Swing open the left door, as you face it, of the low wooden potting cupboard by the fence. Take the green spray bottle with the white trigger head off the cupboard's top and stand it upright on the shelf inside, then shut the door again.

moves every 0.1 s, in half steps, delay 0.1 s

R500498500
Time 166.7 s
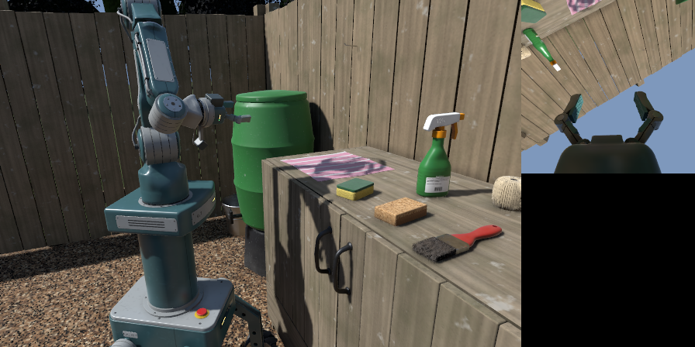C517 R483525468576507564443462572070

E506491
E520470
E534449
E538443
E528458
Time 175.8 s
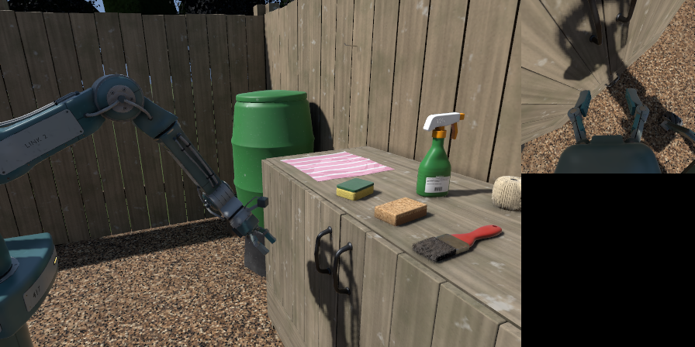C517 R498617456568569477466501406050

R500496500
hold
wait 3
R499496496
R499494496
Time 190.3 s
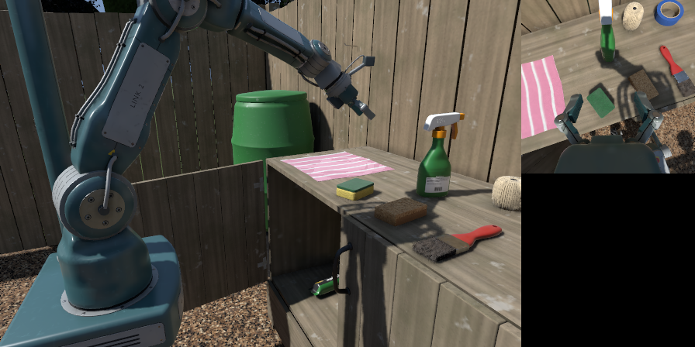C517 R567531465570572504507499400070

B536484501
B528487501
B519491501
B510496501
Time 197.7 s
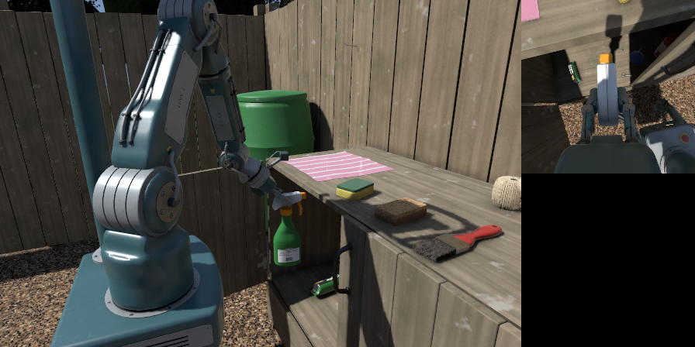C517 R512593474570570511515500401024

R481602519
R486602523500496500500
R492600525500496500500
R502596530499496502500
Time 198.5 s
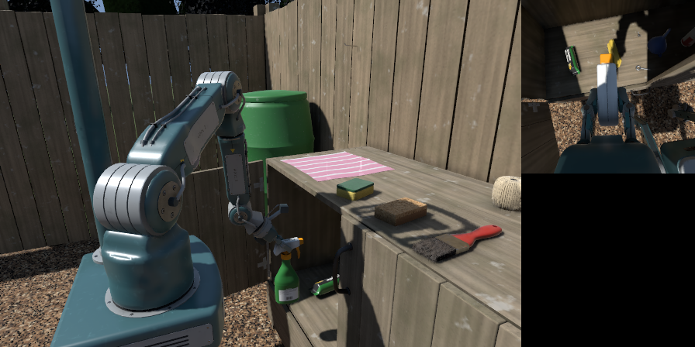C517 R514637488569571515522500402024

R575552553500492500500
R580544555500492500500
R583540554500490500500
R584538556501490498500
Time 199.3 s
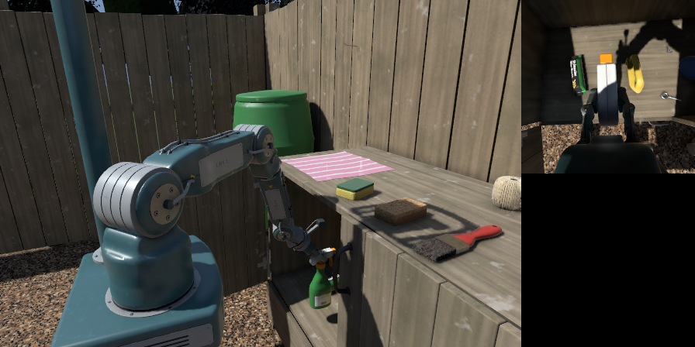C517 R546661511567571524534500406024

R530538519
R516534508501498498500
R510526501
R506512500
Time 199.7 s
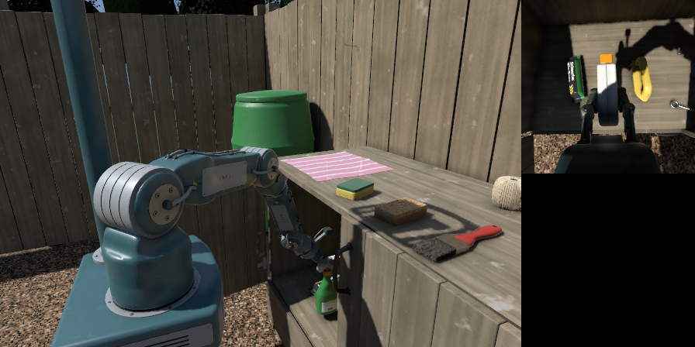C517 R552671514566571525535500406024

hold
R500492500502500501500
hold
hold
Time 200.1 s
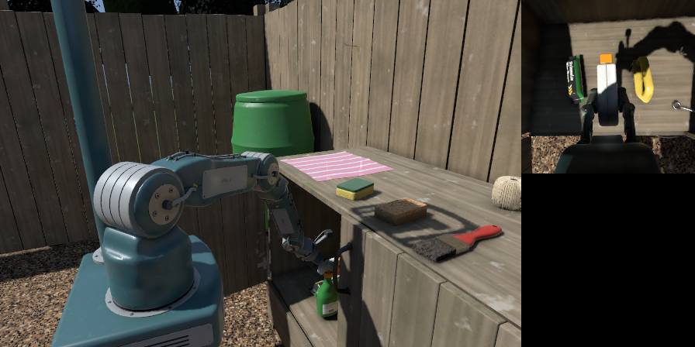C517 R552673515566571525536500407024

R499494497
R499498497
R498502499
R498504499
R499504497
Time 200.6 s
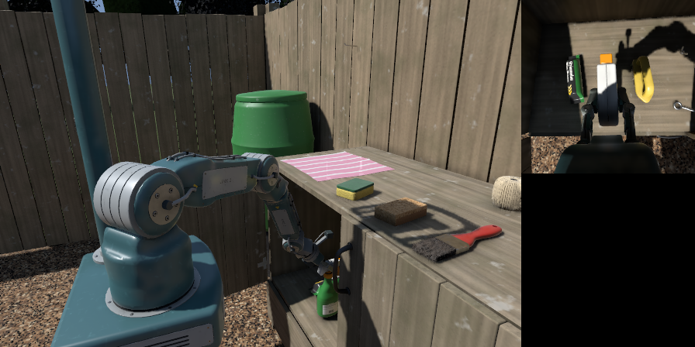C517 R552674515566571525535500407024

R499502497
R499500497
R498502499
R499504497
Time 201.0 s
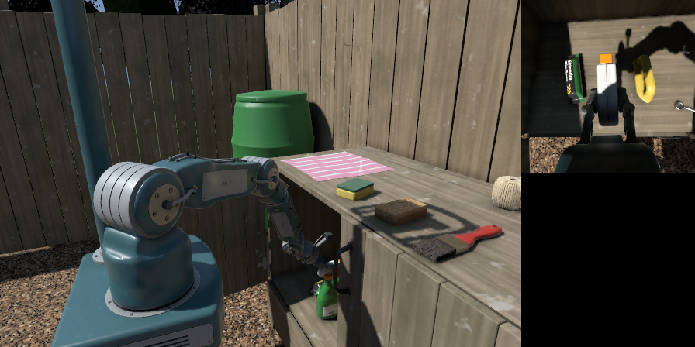C517 R552676515566571525535500407024

R499504497
R499502497
R499494497
R497494497
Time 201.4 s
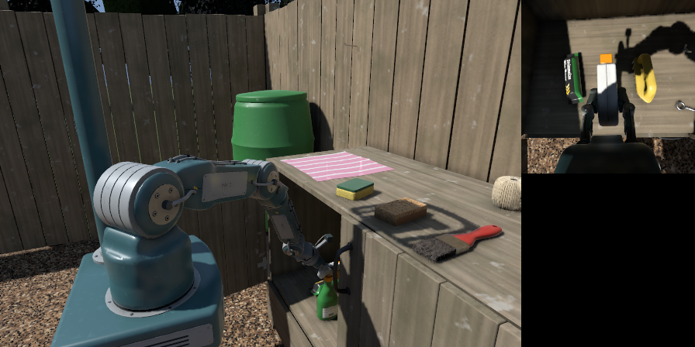C517 R552677515566571525535500407024

hold
R498494499
hold
hold
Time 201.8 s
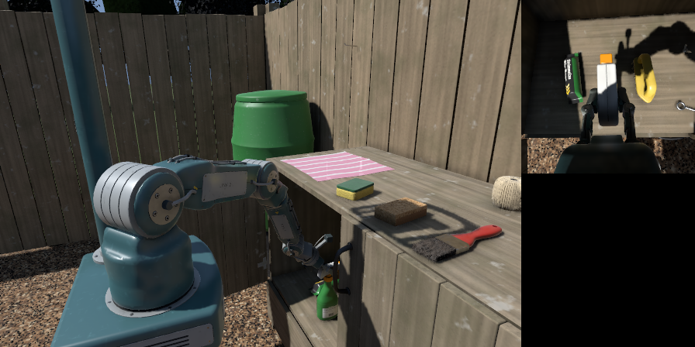C517 R552677514566571525535500407024

R498496499500500500526
hold
hold
hold
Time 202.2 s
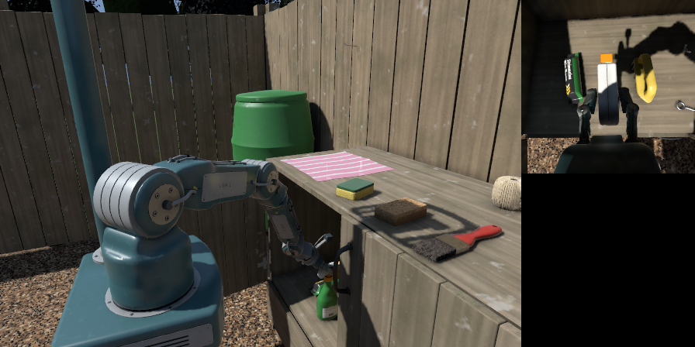C517 R552677515566571525536500407039

R499496497
R489494494
R478488490
R458482481
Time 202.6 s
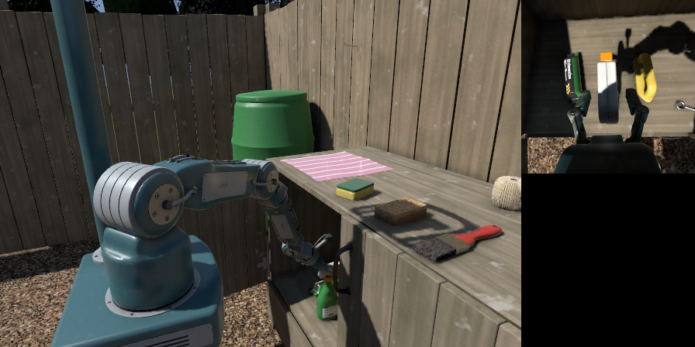C517 R551677514566571525535500406050

R441478475
R431476474
R433476473
R448482478
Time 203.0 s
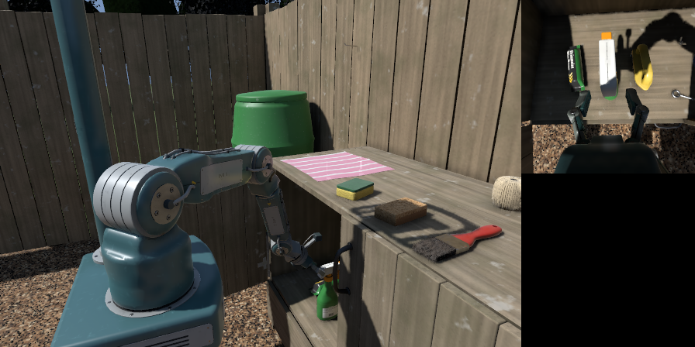C517 R540673510566571525536500407050

R469488485
R486492493
hold
hold
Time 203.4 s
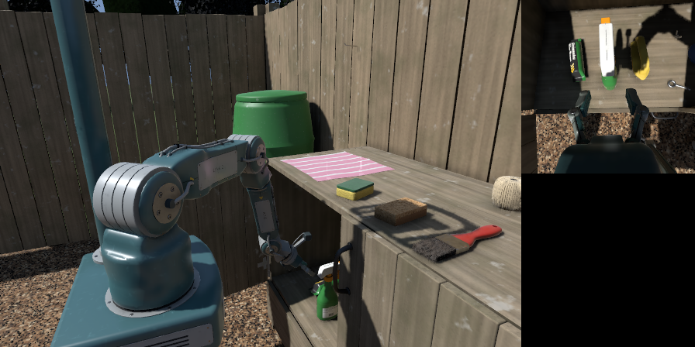C517 R532671507566571525536500407050

hold
hold
hold
R501498498
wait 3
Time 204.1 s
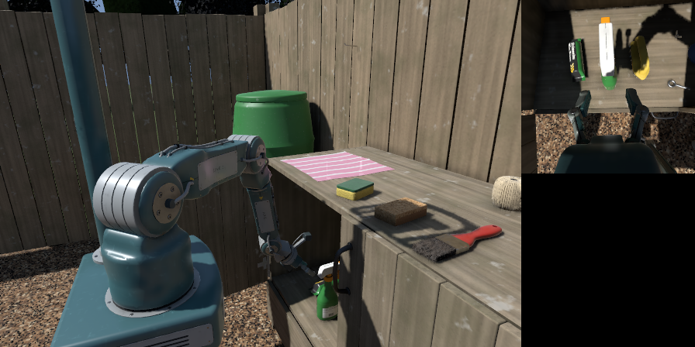C517 R533671507566571525535500406050

B498501500
B492504500
B482508499
B472513499
B464517499
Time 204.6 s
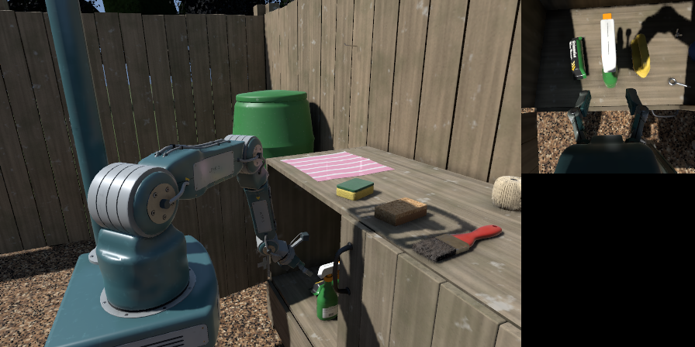C517 R529671507566571525535500406050

B457520499
B451523498
B445525498
B441527498
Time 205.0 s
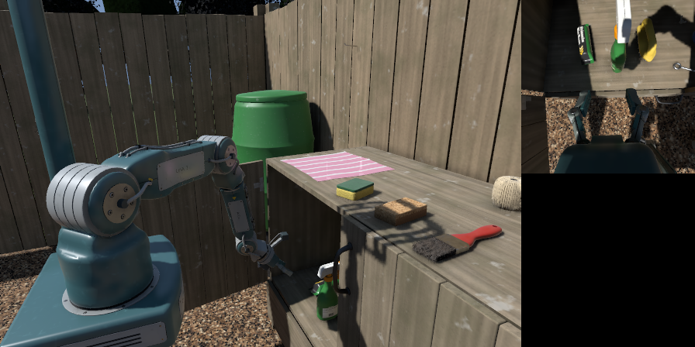C517 R510671509566571525535500406050

B439528498
B438528498
B438528498
B439528498
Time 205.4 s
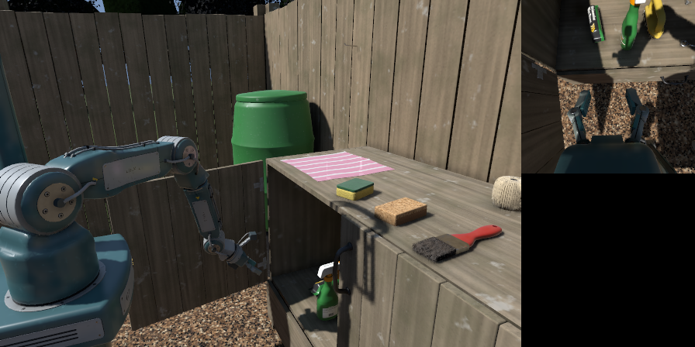C517 R482671512566571524534500406050

B443526498
B447524498
B453522498
B459519499
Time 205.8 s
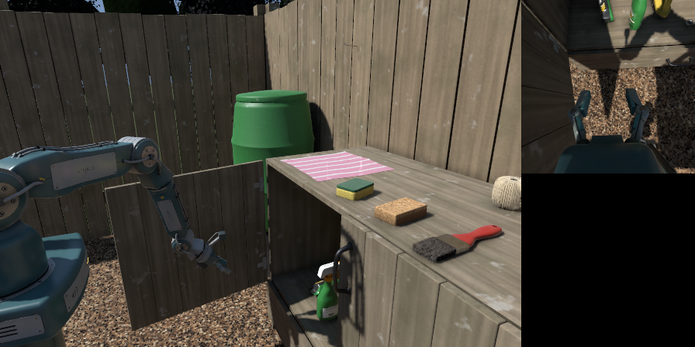C517 R456671514567571524534500406050

B468515499
B476511499
B485507500
hold
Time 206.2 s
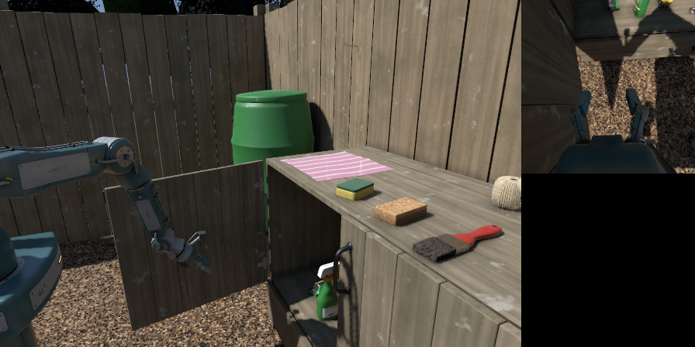C517 R440671516567571524533500406050

hold
hold
R490490493500502500490 B499500500
R480484483
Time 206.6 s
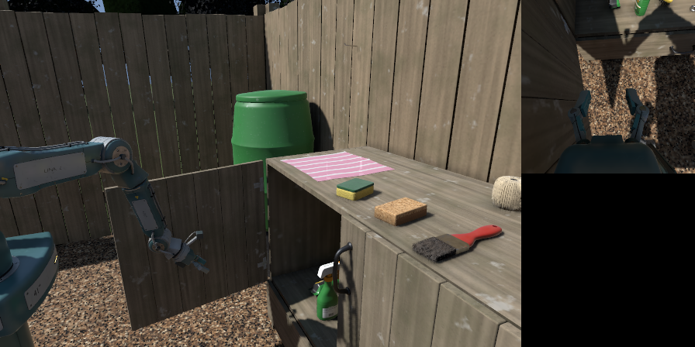C517 R438671516567571524534500406050

R463472471501504498500
R448464458501506498500
R435454448500510500500
R427448439500512500500
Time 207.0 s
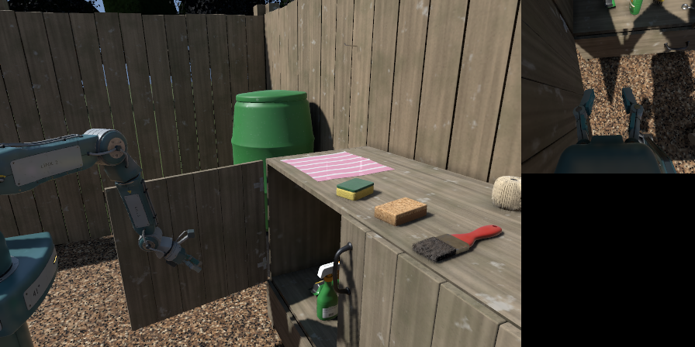C517 R431666511568570522531500405040

R422444435501510498500
R423446433501510498500
R423446433500512500500
R422444435500512500500
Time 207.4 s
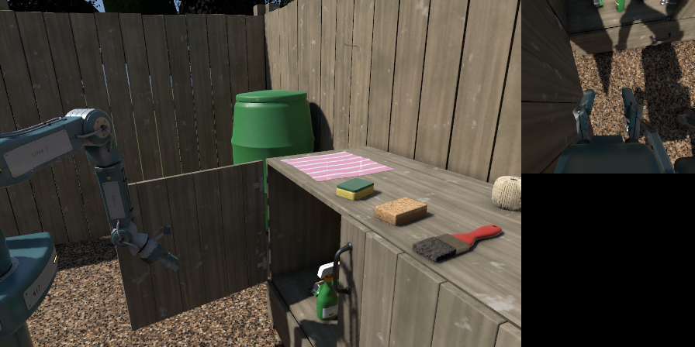C517 R415655497570570517524500403040

R420444434501512498500
R421446433501512498500
R423446433500512500500
R422444435498512499500
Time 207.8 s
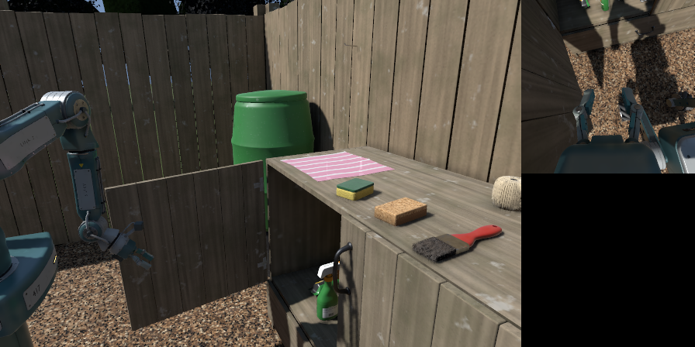C517 R398644484571569512515501401040

R420444434499512497500
R420446434501512498500
R420446436500512500500
R419446445500512500500
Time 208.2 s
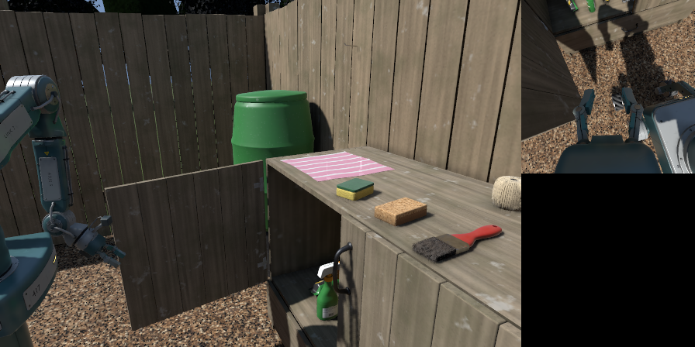C517 R381632470573569506507500400040

R424450467500514500500
R432456495498518499500
R440466529498520499500
R449474559500520500500
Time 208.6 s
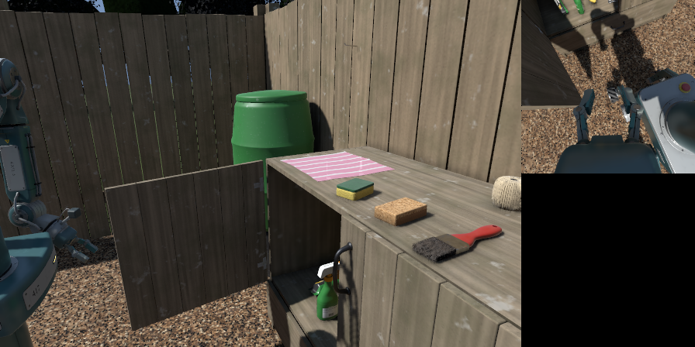C517 R366622463573568498498500400040

R462482585499518502500
R472488600499518502500
R476492606500518500500
R478492608500518500500
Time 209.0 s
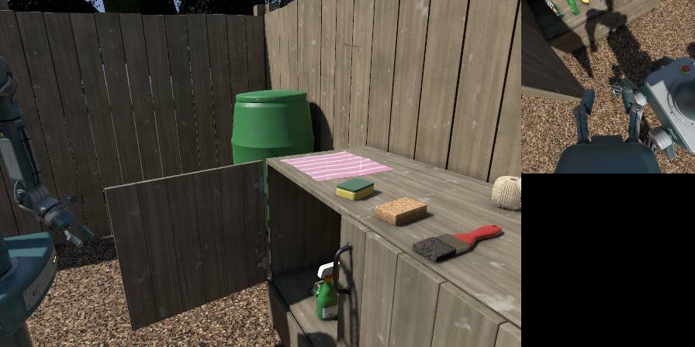C517 R357618480572568488484500401040

R478492608500518500500
R478492608500518500500
R480494607502516501500
R481494605502516501500
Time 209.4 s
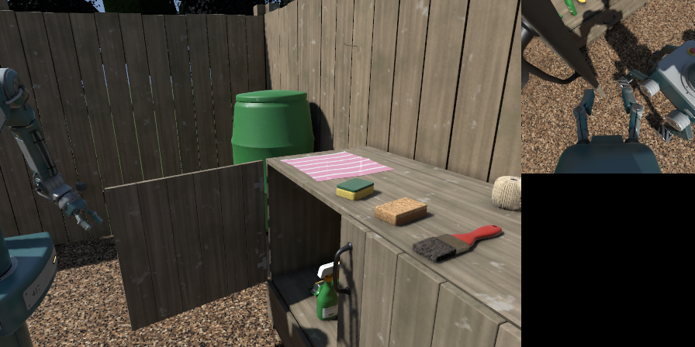C517 R352617504570568478470499405040

R489494593500514500500
R501494576500514500500
R524498550503510499500
R543500524503506499500
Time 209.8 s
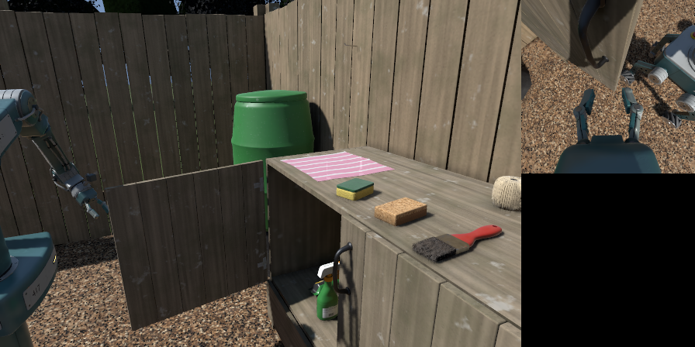C517 R350616525567568470459499409040

R552502500502504501500
R558502483
R559502473
R555502472
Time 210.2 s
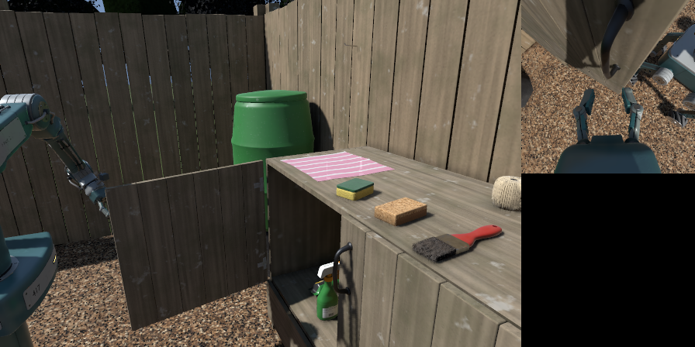C517 R361617526565569468456500410040

R543502478501500498500
R528500484
R514498490
hold
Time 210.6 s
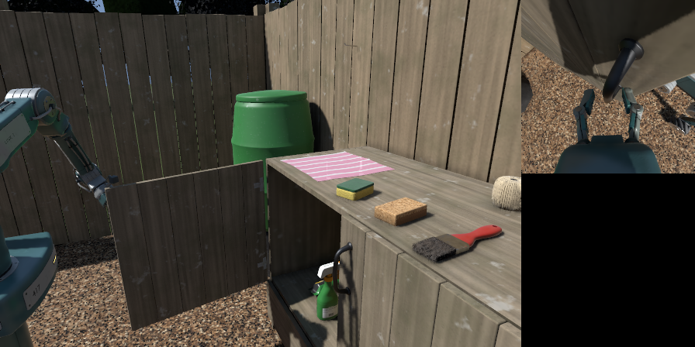C517 R370619522566568468456500410040

hold
hold
R501496498500500500460
hold
hold
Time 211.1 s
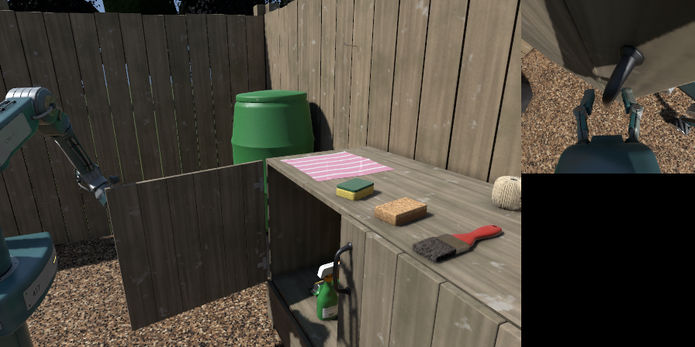C517 R371618521566568468456500410035

hold
hold
hold
R500498494
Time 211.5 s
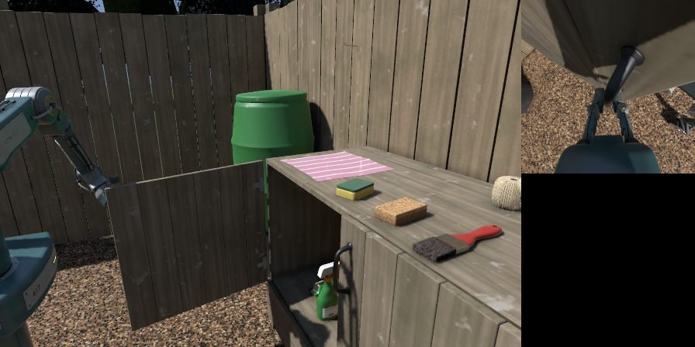C517 R371618521566568468456501410011

R504498487
R510498474497498501500
R520498458497498501500
R532498441498498499500
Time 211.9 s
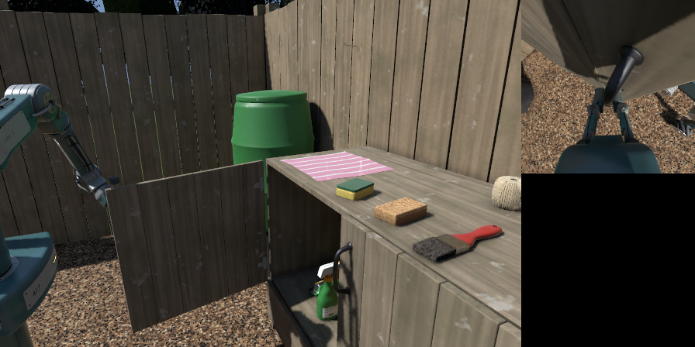C517 R372618518566568470457502410011

R543498424498498499500
R553498414498496499500
R560498412498496499500
R566498414
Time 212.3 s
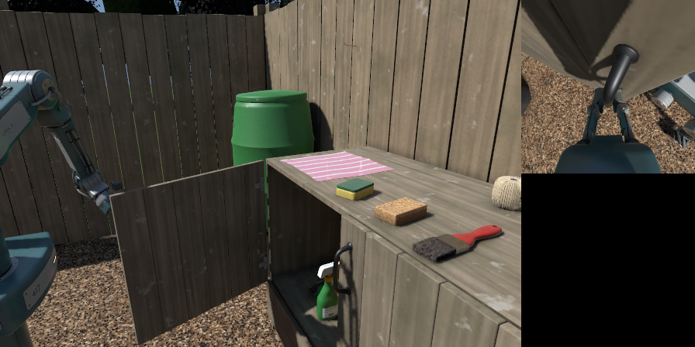C517 R382618502568568472460502408011

R569498415500498500500
R573498418500496500500
R576498421500496500500
R581498425500496500500
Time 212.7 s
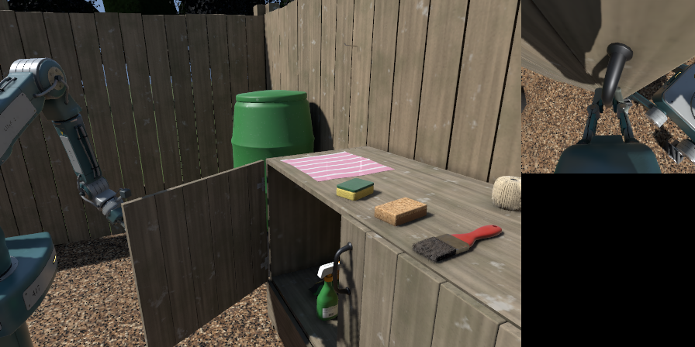C517 R397618484568568474463502407010

R584498428500496500500
R587498433501496498500
R590498436499496497500
R592498441
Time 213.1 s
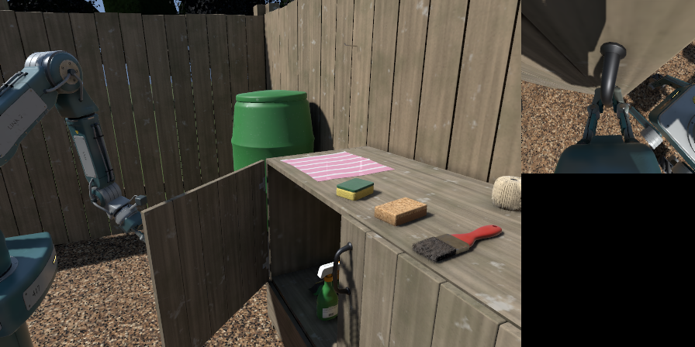C517 R414618469569568477467502406010

R594498444500498500500
R596498449500496500500
R599498452501496498500
R602498457501496498500
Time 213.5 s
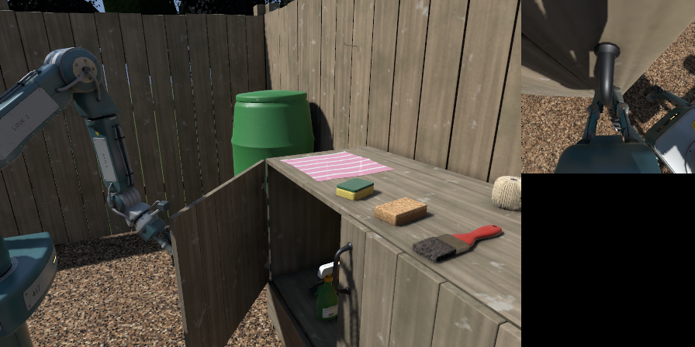C517 R434618457569569478469501405010

R603498460503496499500
R606498465503496499500
R607498469503496499500
R607498474503496499500
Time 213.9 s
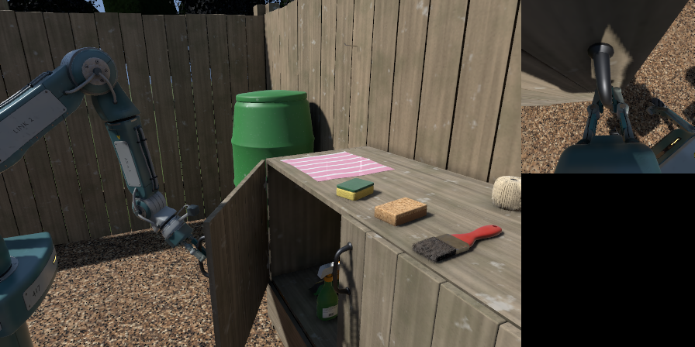C517 R456619448570568480473500404011

R609496476503496499500
R609496481503496499500
R610496485503496499500
R611496489
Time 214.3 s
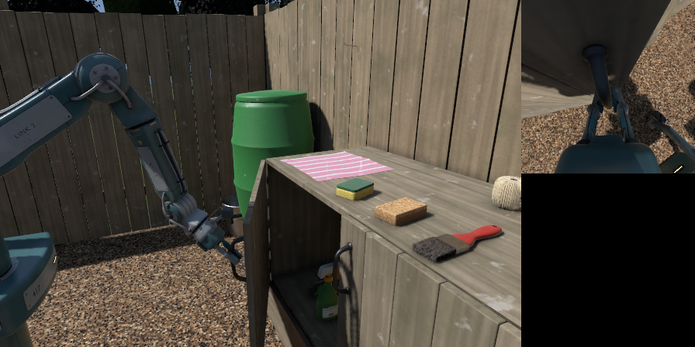C517 R479619444571568483477500403011

R609496495503498499500
R609496499502496501500
R610496504502496501500
R607496507503496499500
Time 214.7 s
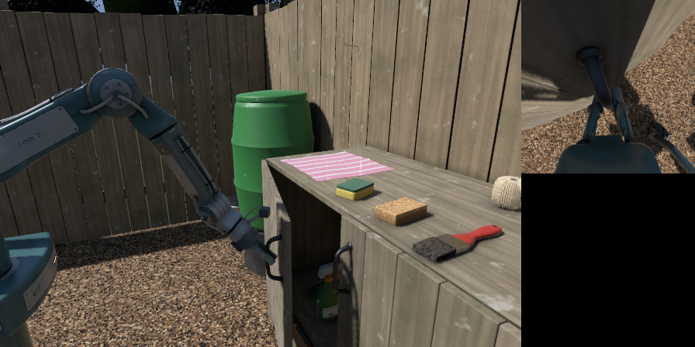C517 R502619443571569484480499402011

R604496510503496499500
R592496513503496499500
R578496512
R556496510503498499500
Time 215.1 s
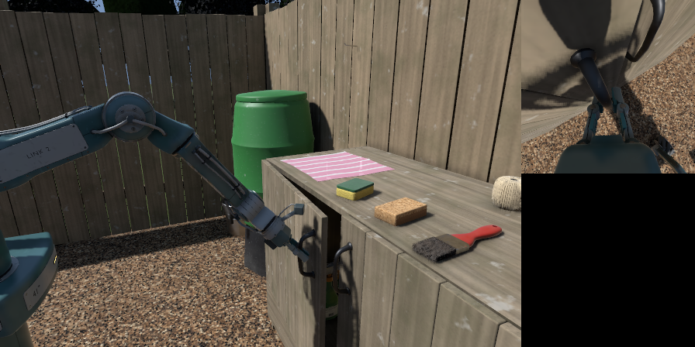C517 R523619446572568486483498401010

R538496506
R524496504502500501500
R515496500
R509496499
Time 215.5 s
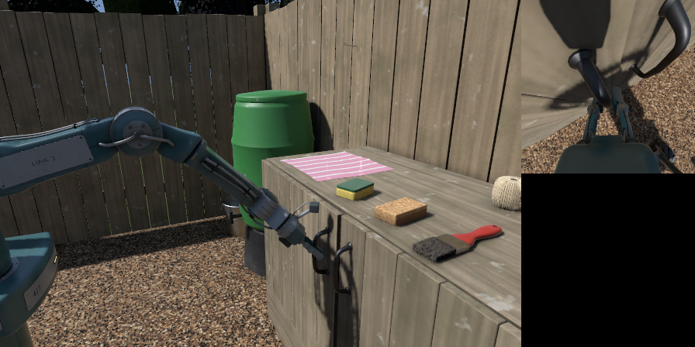C517 R532619448572568487484497401010

R505496497
R503496497
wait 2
R499496497500500500500
hold
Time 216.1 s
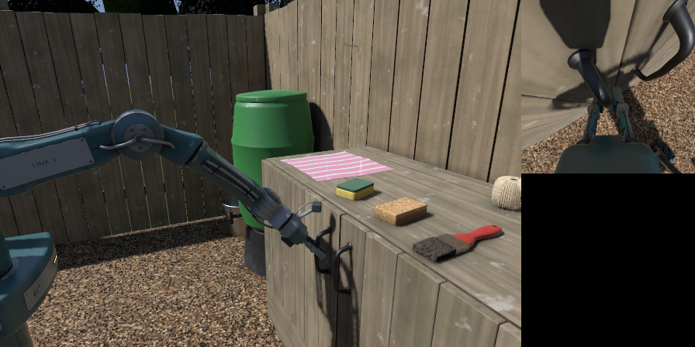C517 R533619448572568487485497401010

hold
hold
R499496497500500500526
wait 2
R500496500503500499500
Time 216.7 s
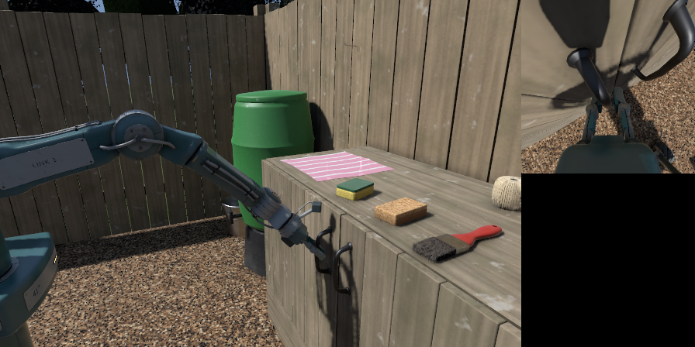C517 R533619448572569487485497401020

R498496499
R492496499
R485494501
R470494503503500499500
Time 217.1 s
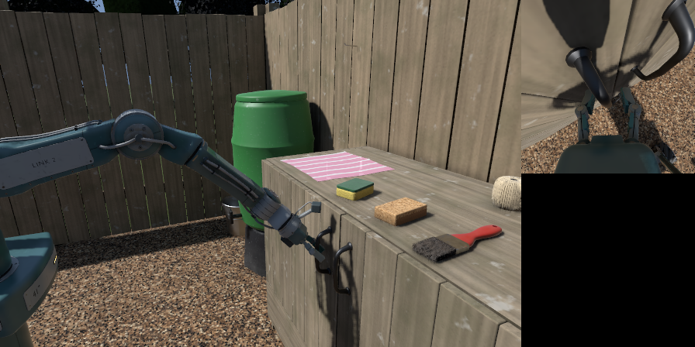C517 R532619448572568487485498401036

R451490503503502499519
R434478502
R423466498502500501500
R420454493
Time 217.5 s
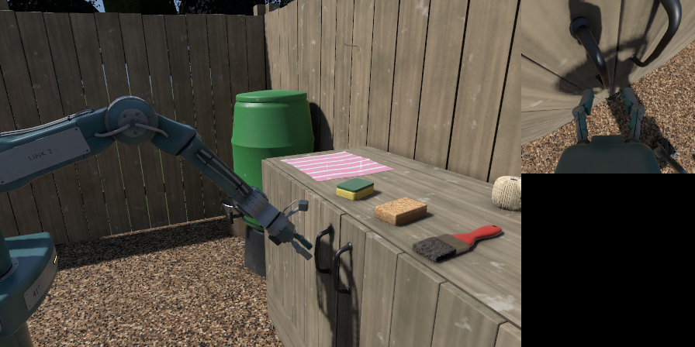C517 R522617449572568488484499401048

R423450490502500501500
R433454491
R444460492
R460470493
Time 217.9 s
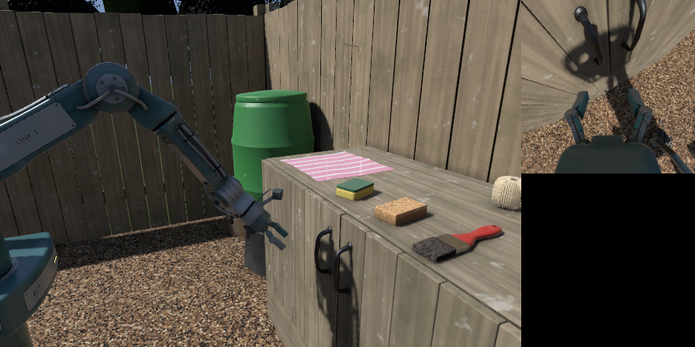C517 R506608448572568489484500401055

R475480494
R487490496502500501500
hold
hold
